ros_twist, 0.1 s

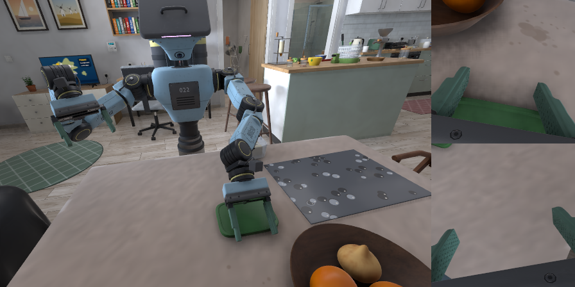R 479 -291 194, 52 40 -75, 61 -79 0, 110. L 776 123 23, 84 1 -54, 1 -100 -1, 76. Camera 1068 -4 421, -88 13 -46, 17 98 -5

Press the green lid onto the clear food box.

right_twist: {linear: {x: 0.000, y: 0.000, z: 0.000}, angular: {x: 0.00, y: 0.00, z: 0.00}}
right_gripper: {position: 0.110}
left_twist: {linear: {x: -0.115, y: 0.001, z: -0.007}, angular: {x: 0.00, y: 0.00, z: 0.00}}
left_gripper: {position: 0.076}
